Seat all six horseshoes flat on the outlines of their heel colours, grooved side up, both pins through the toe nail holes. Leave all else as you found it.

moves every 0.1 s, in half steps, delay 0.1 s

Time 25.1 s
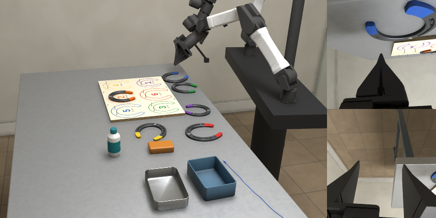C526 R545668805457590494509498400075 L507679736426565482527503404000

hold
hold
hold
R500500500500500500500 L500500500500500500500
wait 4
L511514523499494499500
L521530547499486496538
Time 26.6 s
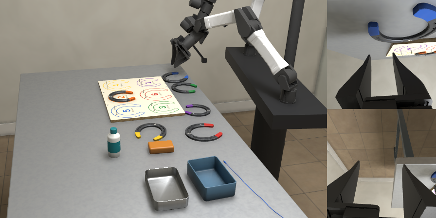C526 R545668805457590494509498400075 L508683741430566473537501407038

hold
L501504504500498500500
hold
hold
L490522496
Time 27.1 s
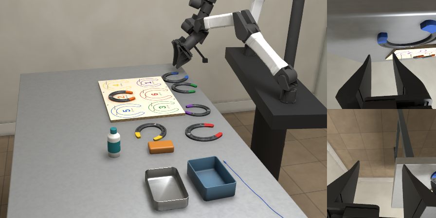C526 R545668805457590494509498400075 L510685744431566470541501409038

L482538490500498500500
L482546490
L487544490499498499500
L493536493
L497528494
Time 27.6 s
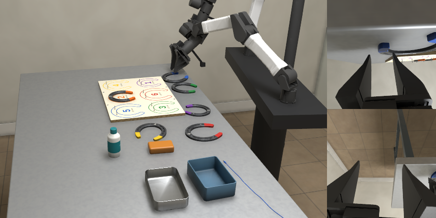C526 R545668805457590494509498400075 L507691743431566470542501409038

L500518497
L500514497
L499514496500500497462
hold
hold
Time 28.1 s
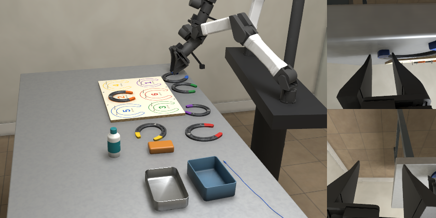C526 R545668805457590494509498400075 L506693742431566469542501409025

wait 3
L503482494499500501500
L503450486499500504500
L493418459499502507500
L480390441500506511500
L454390414501512516500
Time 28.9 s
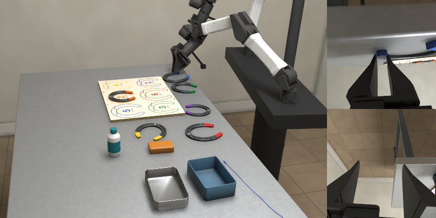C526 R545668805457590494509498400075 L508691739433567469541499409017

L432406392503516520500
L425430377501518518500
L428448374499518516500
L428456374499518513500
L425458377499520513500
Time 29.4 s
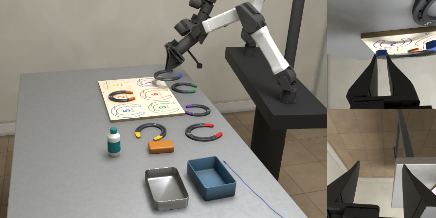C526 R545668805457590494509498400075 L498681716427566480528502404017

L421452378501520516500
L418446381501520518500
L417440382500520520500
L414436380500520523500
L410438378500518523500
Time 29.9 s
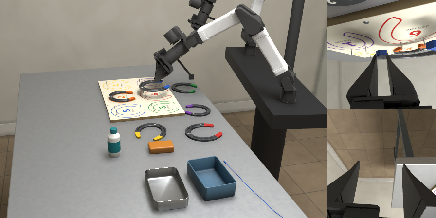C526 R545668805457590494509498400075 L486683688427568494511503401017

L406442377500518523500
L410446378499518521500
L417448385499518521500
L427446401497516523500
L438446421496512524500
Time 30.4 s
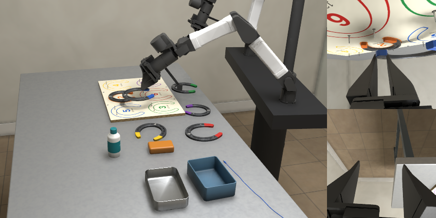C526 R545668805457590494509498400075 L473682662426567507496506400017

L444442435494508523500
L448446450494508523500
L448448462
L451452470
hold
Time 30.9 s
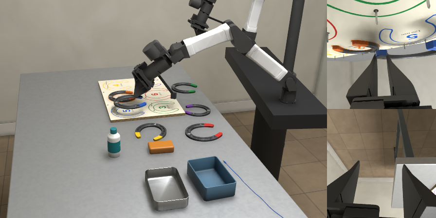C526 R545668805457590494509498400075 L468684649427567512490507401017

L462446487
hold
hold
L466450489493504524500
L468456487490504524500
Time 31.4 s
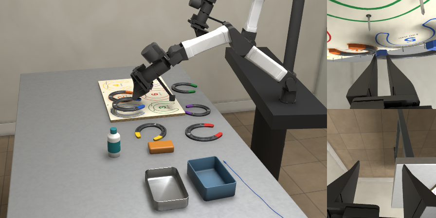C526 R545668805457590494509498400075 L466685647426566513489507401017

L469460489
L469458489
L466458486
L466460486
L469464489
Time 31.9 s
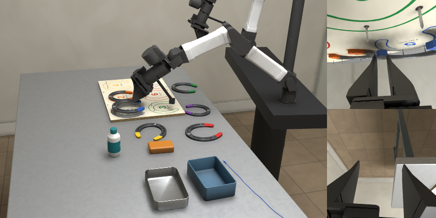C526 R545668805457590494509498400075 L466688647425565513488506401017

L472466489
L476468490
L480466491
L480464491
hold
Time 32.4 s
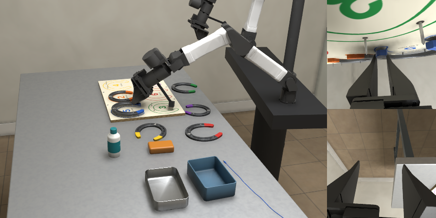C526 R545668805457590494509498400075 L466690647424564512488505401017

hold
L473452490497502514500
L469458489499502513500
L479476490500500508500
L490490493499500504518
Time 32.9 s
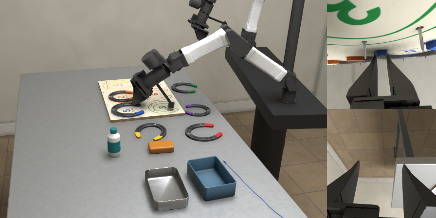C526 R545668805457590494509498400075 L466691647425565514488507401017

L494494494499500504500
L494496494
hold
hold
L503504494500500497500
hold
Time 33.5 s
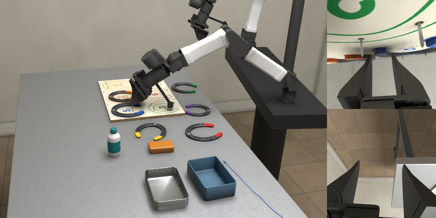C526 R545668805457590494509498400075 L465690647424564514488506401035

hold
hold
L510478499
L524458501499498496500
L548452503499494490500
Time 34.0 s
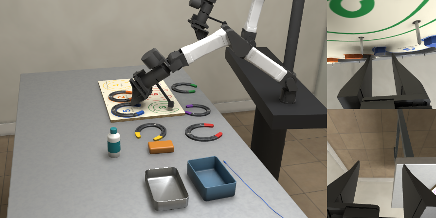C526 R545668805457590494509498400075 L466689647425565514488507401035

L565460500499488484500
L589476507499482476500
L607490514499476467500
L624496517499474462500
L634498516500472458500
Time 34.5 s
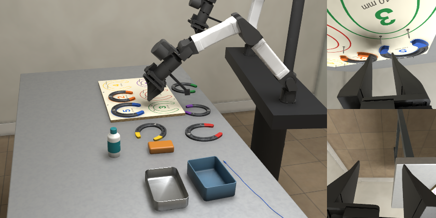C526 R545668805457590494509498400075 L485684648437577504502506400035

L640496513500472458500
L641496512502472459500
L631496513503474463500
L613500515503478469500
L585508512504486479500
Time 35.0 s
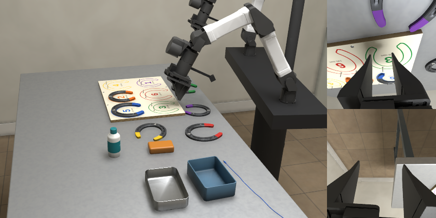C526 R545668805457590494509498400075 L516684651465593494525503403035

L561514507503492486500
L535512507
hold
L506498500
hold
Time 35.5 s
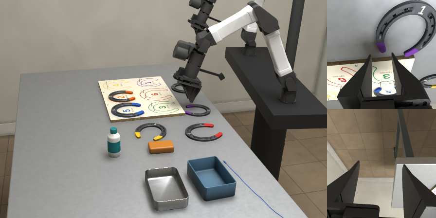C526 R545668805457590494509498400075 L526687652473596494530503405035

L503498503
L503512503
L504526501
L504532501
L504534501500498500500
L503530500
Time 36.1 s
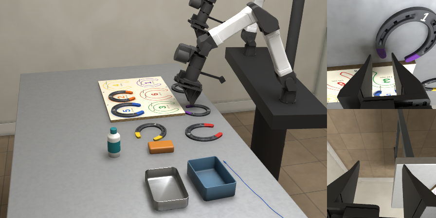C526 R545668805457590494509498400075 L526691653472596494530503405035

L503526500
hold
hold
L503508500499500499465
L503508500
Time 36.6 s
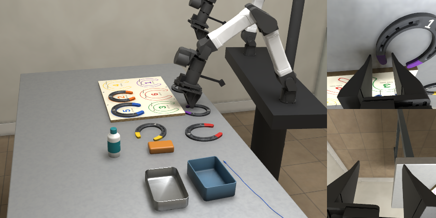C526 R545668805457590494509498400075 L526694653472596494530503405035

hold
hold
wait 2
L500476500500502500500
L499446501499510501500
L501438521499538504500
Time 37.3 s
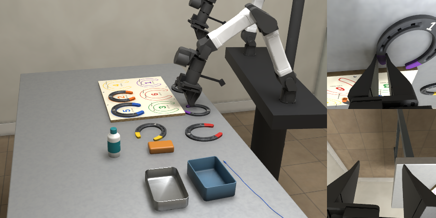C526 R545668805457590494509498400075 L527693653474596495530503405014

L501444535500564511500
L504458550503584514500
L510470555501590513500
L515482555501590510500
L518488552503588508500
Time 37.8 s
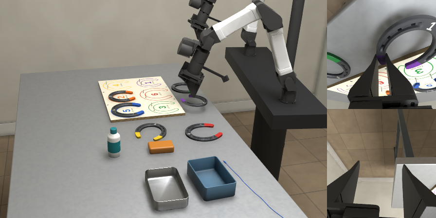C526 R545668805457590494509498400075 L530686663472595513474505404014

L520490551504588507500
L518490550504586507500
L515494550504580507500
L511502545504568507500
L504514535501544507500
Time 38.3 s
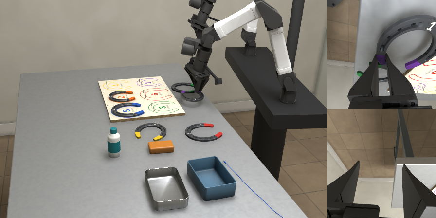C526 R545668805457590494509498400075 L537687675487594532419509442014

L499526524500522506500
L497528511500508503500
L494524503
L496514501500502503500
L494504503500502503521
